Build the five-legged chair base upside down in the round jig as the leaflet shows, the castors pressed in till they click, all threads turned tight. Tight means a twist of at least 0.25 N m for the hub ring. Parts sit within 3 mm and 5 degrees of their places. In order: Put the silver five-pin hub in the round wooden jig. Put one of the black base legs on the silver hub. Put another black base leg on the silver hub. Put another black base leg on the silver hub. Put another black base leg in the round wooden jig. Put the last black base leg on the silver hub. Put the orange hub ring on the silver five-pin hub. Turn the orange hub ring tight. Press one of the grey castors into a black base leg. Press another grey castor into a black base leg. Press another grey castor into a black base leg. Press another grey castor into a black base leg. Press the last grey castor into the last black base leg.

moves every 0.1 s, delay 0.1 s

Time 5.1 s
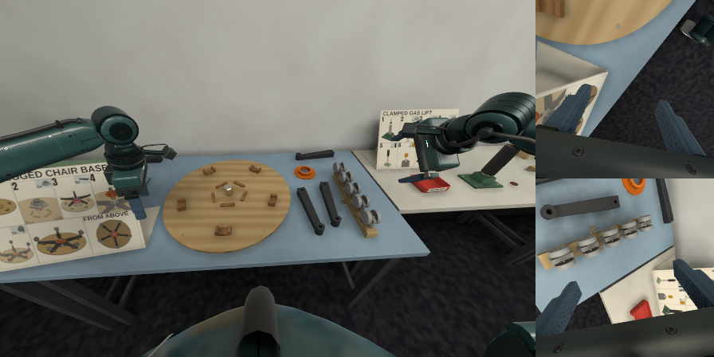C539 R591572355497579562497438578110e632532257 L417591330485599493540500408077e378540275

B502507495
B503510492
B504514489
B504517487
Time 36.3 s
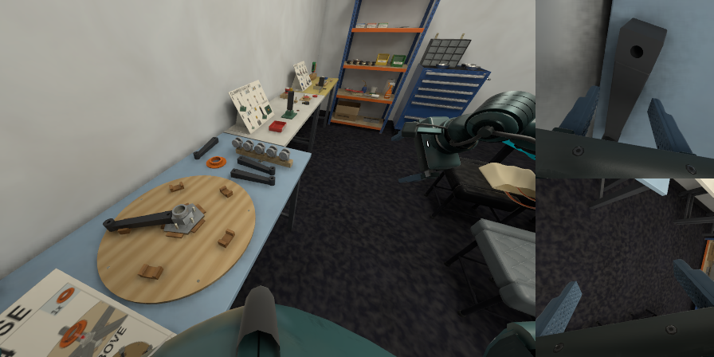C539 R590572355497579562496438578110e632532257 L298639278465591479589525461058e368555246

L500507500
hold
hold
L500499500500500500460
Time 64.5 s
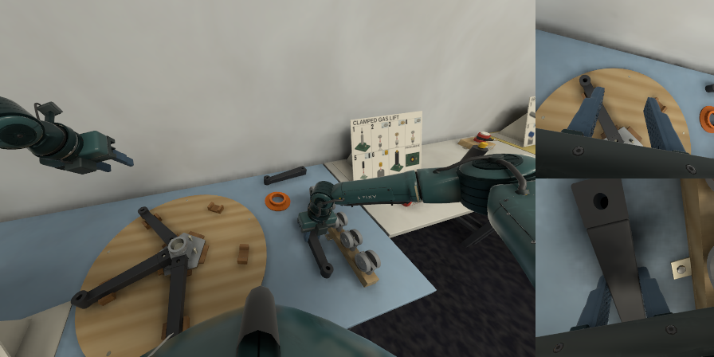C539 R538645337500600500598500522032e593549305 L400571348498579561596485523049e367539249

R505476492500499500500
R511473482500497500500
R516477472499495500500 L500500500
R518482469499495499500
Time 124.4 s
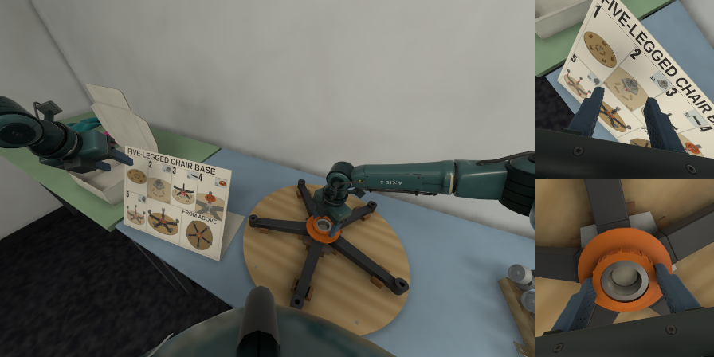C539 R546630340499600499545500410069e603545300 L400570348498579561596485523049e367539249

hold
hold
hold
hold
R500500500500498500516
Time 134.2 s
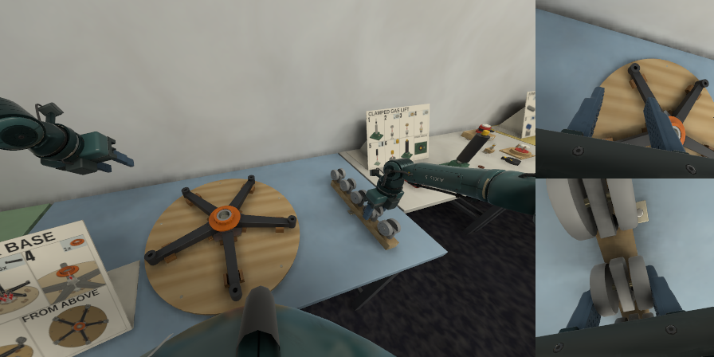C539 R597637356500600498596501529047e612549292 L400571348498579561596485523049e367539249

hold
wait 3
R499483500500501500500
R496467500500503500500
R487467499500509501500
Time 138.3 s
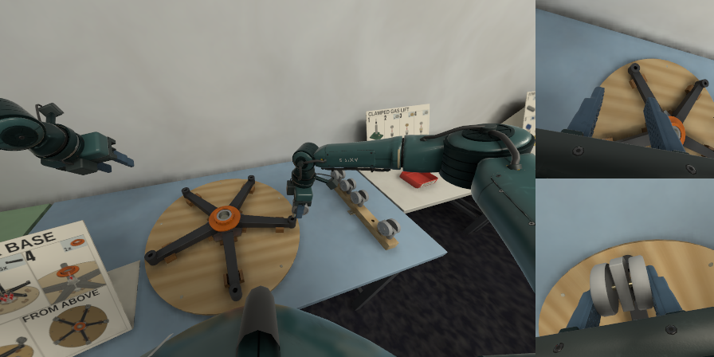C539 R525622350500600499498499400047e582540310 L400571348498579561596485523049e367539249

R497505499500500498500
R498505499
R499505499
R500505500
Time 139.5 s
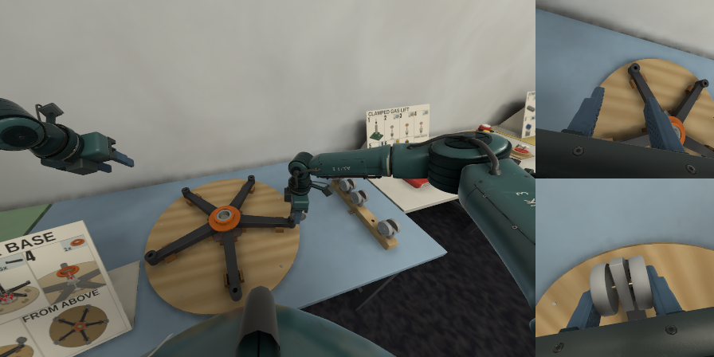C539 R524629349502600499498499400047e580544311 L400572348498579561596485523049e367539249

R500505500
R501507500
R501510500
R501512500
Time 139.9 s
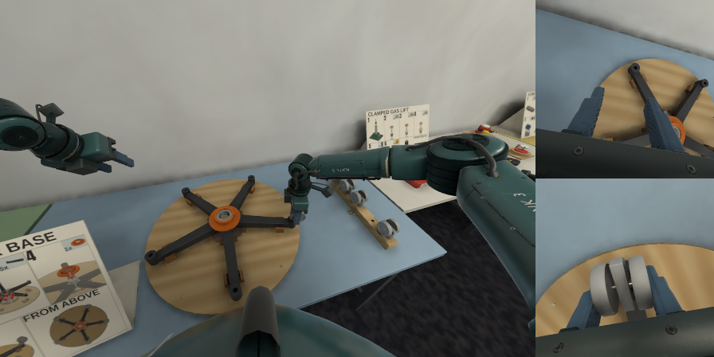C539 R524630350501600499498499400047e580544312 L400571348498579561596485523049e367539249

R501515500
R500501500
R500500500
hold
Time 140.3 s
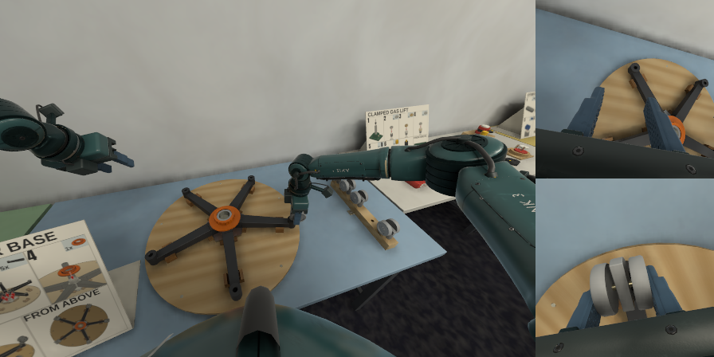C539 R524630350502600499498499400047e580544312 L400572348498579561596485523049e367539249

hold
hold
hold
R500498499
R500497499
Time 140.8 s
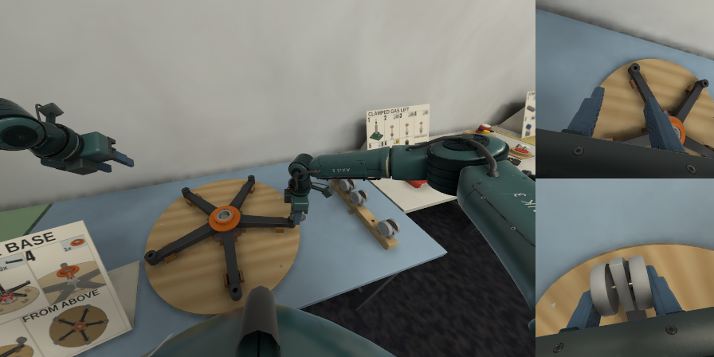C539 R524630349502600499498499400047e580544311 L400571348498579561596485523049e367539249

hold
hold
R500499500
hold
hold
hold
R500500500
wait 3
R500500500500500500515
hold
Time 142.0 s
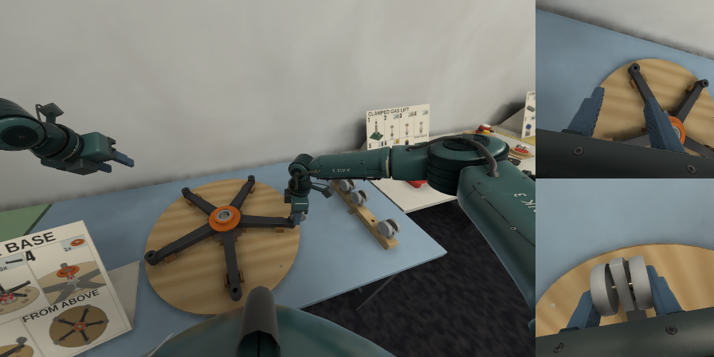C539 R524630349502600499498499400047e580544311 L400571348498579561596485523049e367539249

hold
hold
hold
hold
R502482499500499500500
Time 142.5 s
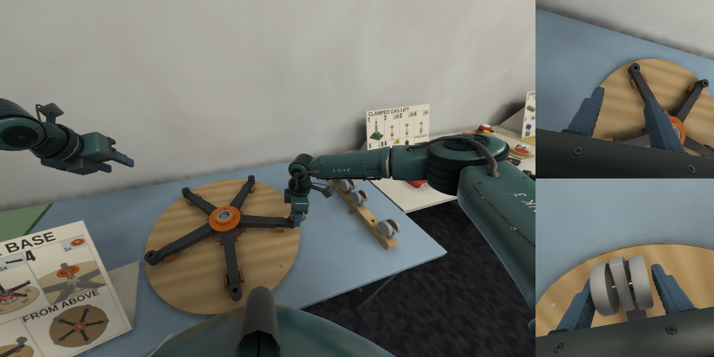C539 R524630349502600499498499400062e580544311 L400572348498579561596485523049e367539249

R506464498500496500500
R514459498500490500500
R522466497499485500510
R526475496499482500500
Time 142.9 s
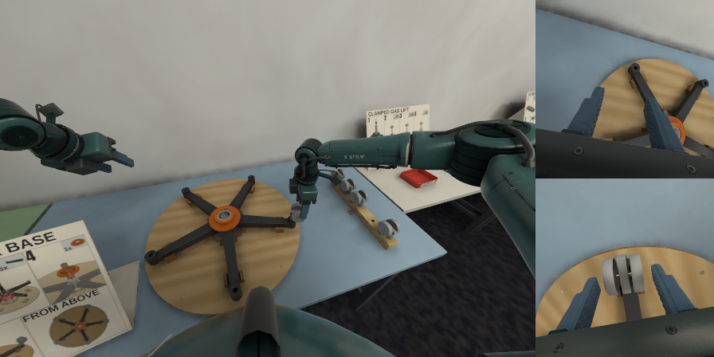C539 R529616349502600500509500400062e585537309 L400572348498579561596485523049e367539249

R527484496500481500500
R527491496500482500500
R527495496499482500500
R527498496499481500500
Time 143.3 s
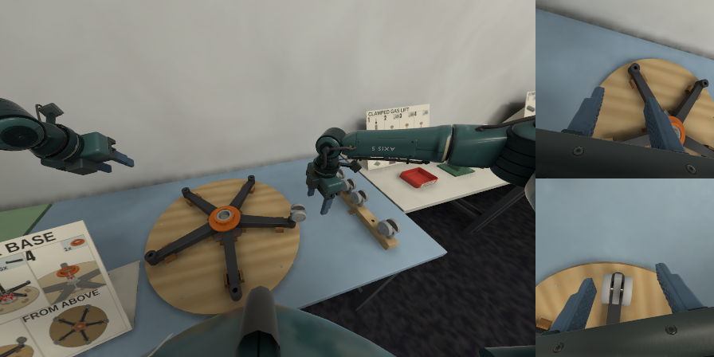C539 R542609347501600500539499408072e598533303 L400571348498579561596485523049e367539249

R527500496499481500500
R528501496500481500500
R528501496500481501500
R528501496499481500500
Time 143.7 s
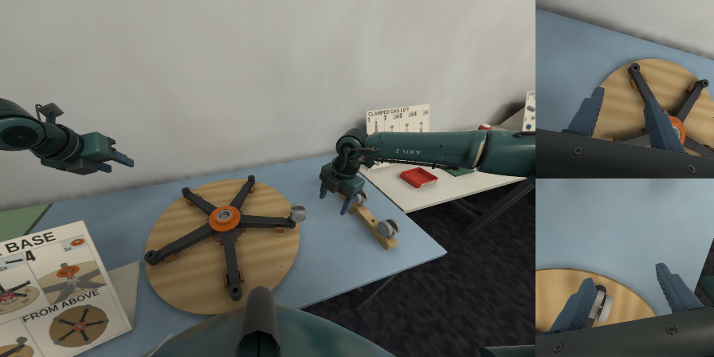C539 R554609345500600500564500423072e607534296 L400572348498579561596485523049e367539249

R527502496499481500500
R527502496500482500500e515498485
R528501496500482500500
R528501496499481500500
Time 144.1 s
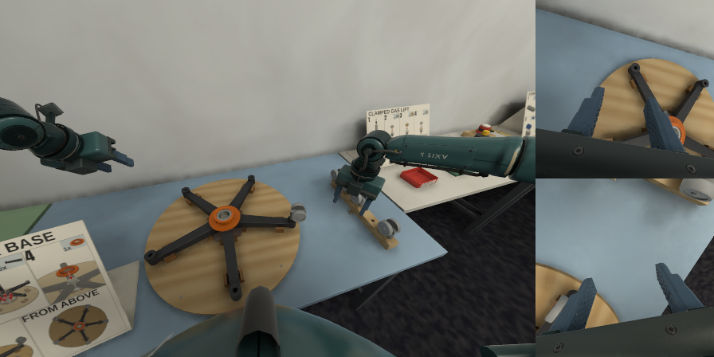C539 R566609344500600499583499444072e614534290 L400571348498579561596485523049e367539249

R527502496499481500500
R527502496499481500500
R528501496500481500500
R528501496500482500500
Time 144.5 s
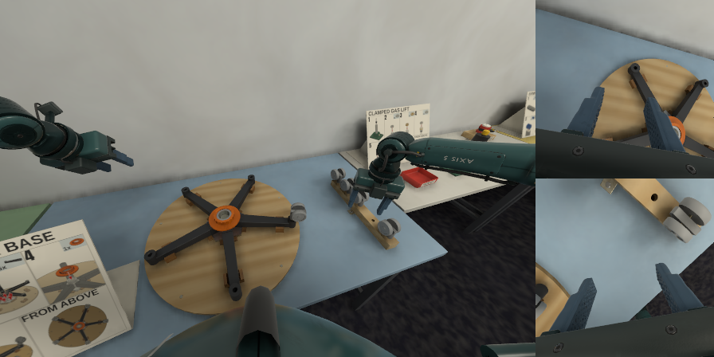C539 R578610342500600498595500470072e619535283 L400571348498579561596485523049e367539249

R527501496499482500500
R527501496499481500500
R527502496500481500500
R528503496500481500500
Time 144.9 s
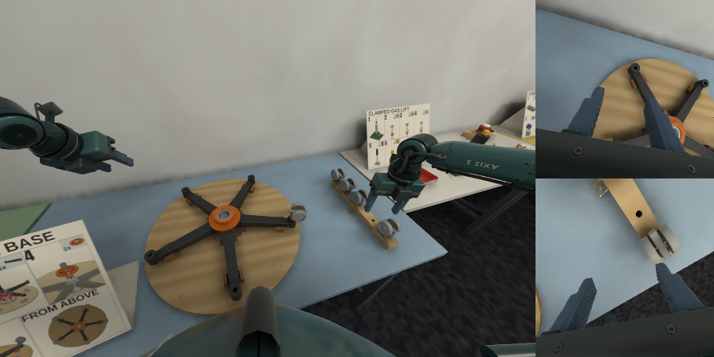C539 R588611341500600498600500494072e623536279 L400571348498579561596485523049e367539249

R528505496499481500500
R526509496499482499500e505501491
R523513497500485499500e503501495
R516515498500490500500
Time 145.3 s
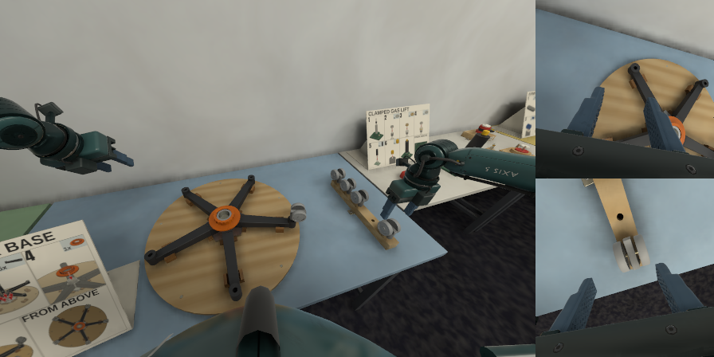C539 R601615339501600497597499524072e626538273 L400571348498579561596485523049e367539249

R509516499500494500500
R503511500
R501503500
hold
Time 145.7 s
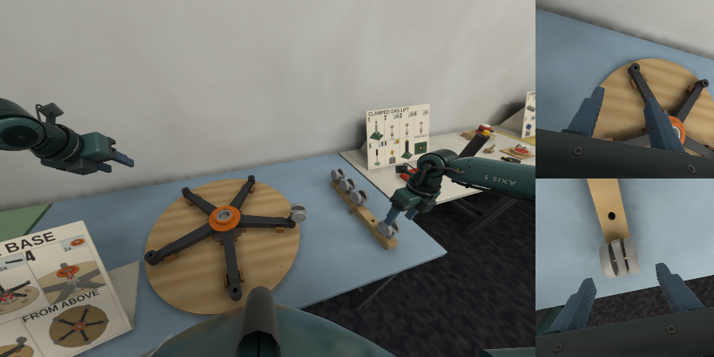C539 R603619339501600497596500529072e626540273 L400572348498579561596485523049e367539248

hold
R497509500500500501491
R495518501501500502500
R497522501
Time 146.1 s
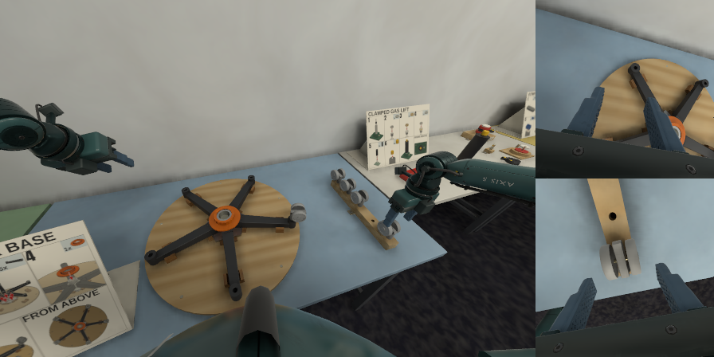C539 R602623339500600498596501529072e626541274 L400571348498579561596485523049e367539249

R499522500
R500522500
R500521500
R500518500
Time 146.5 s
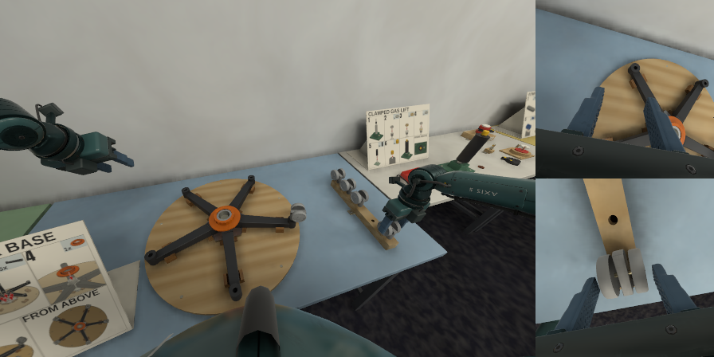C539 R602633339499600498596501529063e624544276 L400571348498579561596485523049e367539249

R500515500
hold
R500503500
hold
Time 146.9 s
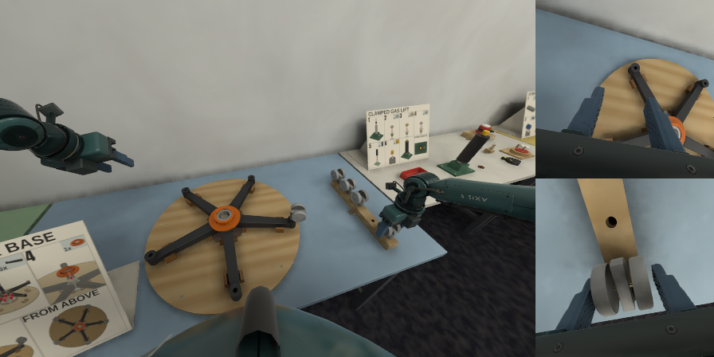C539 R602637339499600498596501529063e624545277 L400571348498579561596485523049e367539248

R500500500500500500460
R500499500500500500460
R500499500500500500460
R500500500500500500460
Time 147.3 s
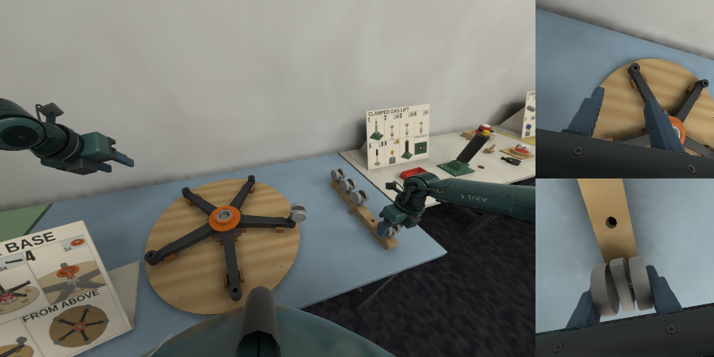C539 R602637339499600498596501529047e624545277 L400571348498579561596485523049e367539249

R500500500500500500490
R500500500500500500490
R500500500500500500490
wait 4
R499483499500499500500
R496467498500497500500
R487468495500491500500
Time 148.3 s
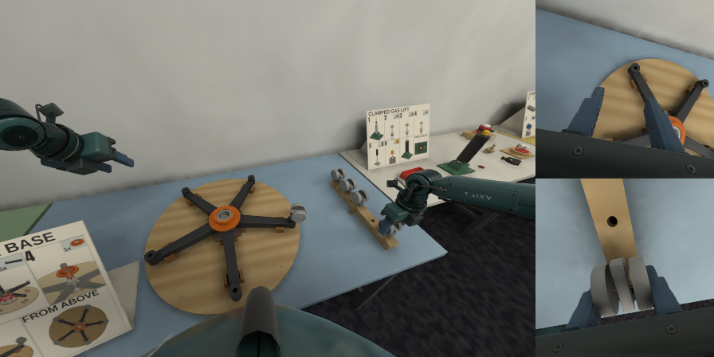C539 R602632338500600498595501530047e624544276 L400572348498579561596485523049e367539248

R478479491499485500500
R475488490499482500500e500493500
R474494491500481500500e498494502
R474498490500481500500
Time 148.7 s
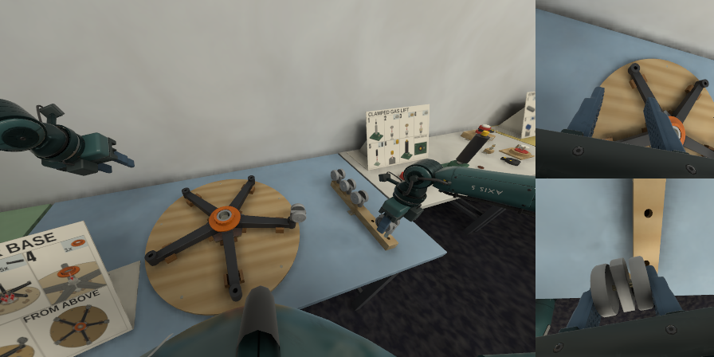C539 R591624334500600498584501554047e625541275 L400572348498579561596485523049e367539248

R474499490500481500500
R474498490500481501500
R474498490500481500500
R474498490500481500500
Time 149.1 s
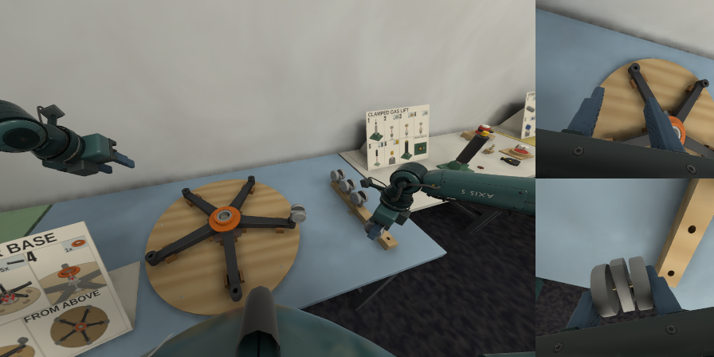C539 R582624330500600498568501574047e625541276 L400572348498579561596485523049e367539248

R474498490500481500500
R474499489500481500500
R475499489499482501500e493496511 Le501500500
R474498490499482501500
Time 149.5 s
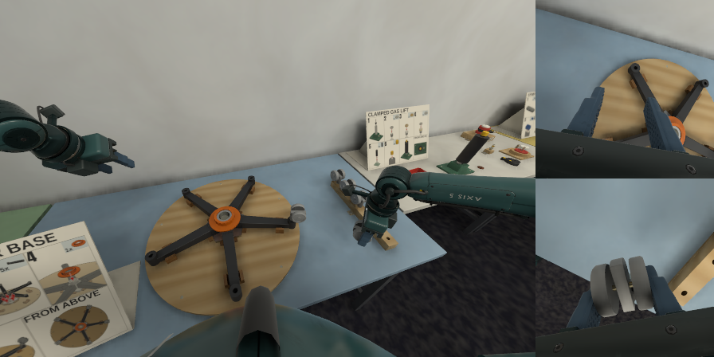C539 R569623325501600499541501591047e622540281 L400572348498579561596485523049e367539248

R474498491500481500500
R474499490500481500500
R475499490500481500500
R475498490500481500500
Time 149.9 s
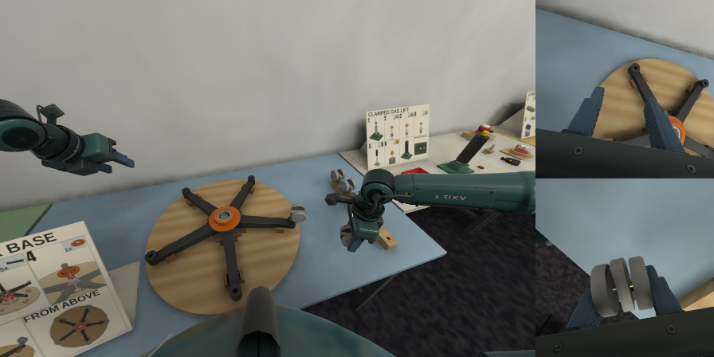C539 R558622321501600499513501599047e617539286 L400572348498579561596485523049e367539248

R474498490500481500500
R474498490500481500500
R474498490500481501500e485496515
R474498489500481501500
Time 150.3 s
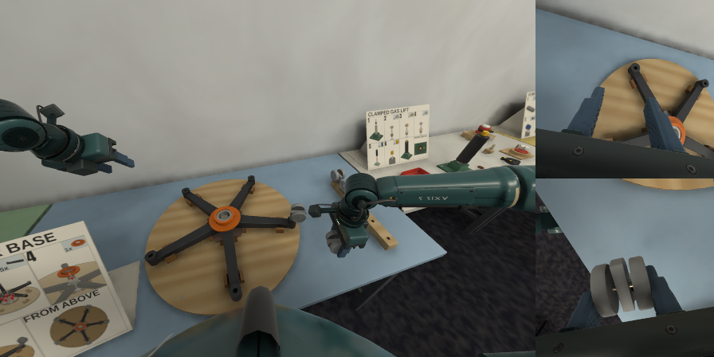C539 R548622317501600499487501599047e613539291 L400572348498579561596485523049e367539248

R474498490500482500500
R474499490500482500500
R474499490500481500500
R474498490500481500500
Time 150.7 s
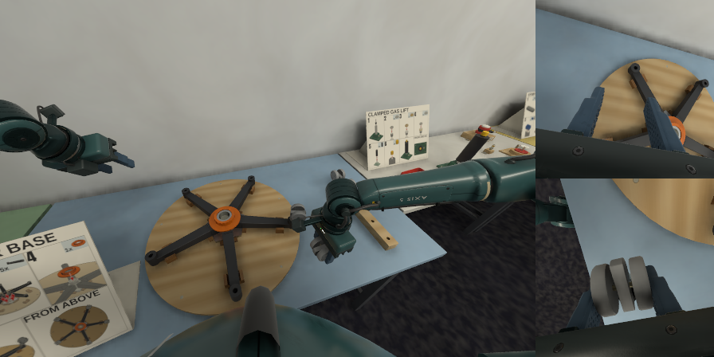C539 R536621312501600500460501591047e606539298 L400572348498579561596485523049e367539248

R474498490500481500500
R474498490500481501500
R474498490500481501500
R474499489500481500500e475498513
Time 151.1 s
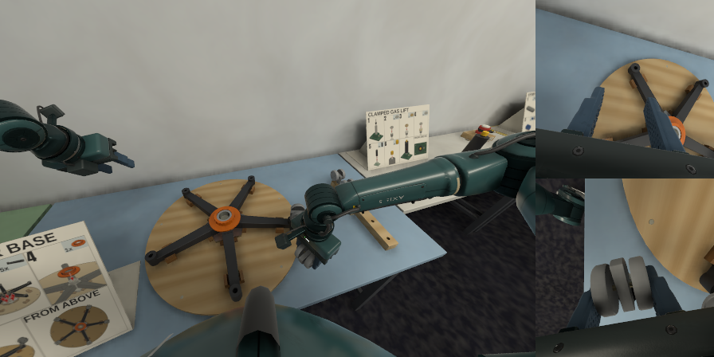C539 R524620307500600500432500574047e594539305 L400572348498579561596485523049e367539248

R474499489500481500500e472496513
R474498490499481500500e473498511 Le499501500
R474498490500482500500
R475499490500482500500
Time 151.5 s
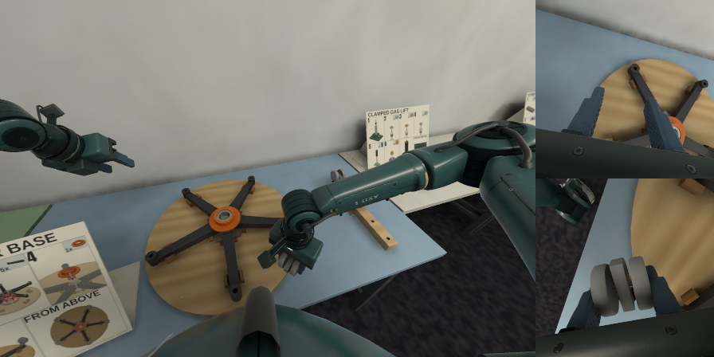C539 R514620303501600500416501554047e585537310 L400572348498579561596485523049e367539249

R474497491500481501500
R474498490500481500500
R474499489500481500500
R473499489500481500500
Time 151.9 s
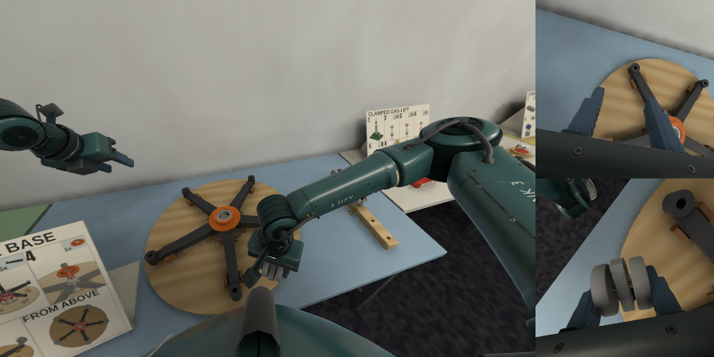C539 R501619298500600500403500525047e570538313 L400572348498579561596485523049e367539249

R474498490500481500500
R475498490500481500500
R475499490499481500500
R474499490499482500500
